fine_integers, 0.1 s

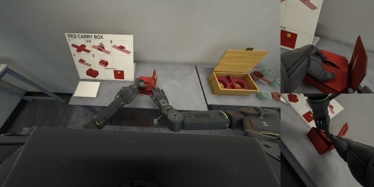R 354 -88 826, 36 11 -93, 89 28 37, 25, tips 47 87 63, 23 121 81, 3 129 85, -15 121 82, -33 103 71. L 468 -16 854, 31 -73 -61, -88 -46 10, 21, tips 13 -17 105, 13 -63 106, 5 -37 62, -8 -34 56, -18 -33 50. Base. Camera 117 2 1377, 47 2 -88, 4 -100 0
35375,-8828,82594,17065,23219,4535,2489,4696,8715,6261,2298,12075,8105,339,12853,8524,-1451,12137,8193,-3343,10330,7138,46807,-1589,85395,21041,-12047,9416,2063,1291,-1659,10491,1263,-6293,10557,527,-3670,6243,-796,-3390,5558,-1807,-3296,4967,0,0,0

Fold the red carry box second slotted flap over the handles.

36584,-7420,82620,17056,23209,4545,2508,4655,8727,6270,2280,12078,8102,362,12915,8552,-1481,12071,8234,-3327,10327,7136,46600,-1774,85303,21298,-11743,9548,2038,1295,-1643,10502,1264,-6191,10459,524,-3688,6189,-796,-3396,5491,-1797,-3302,4963,-15,-2,1
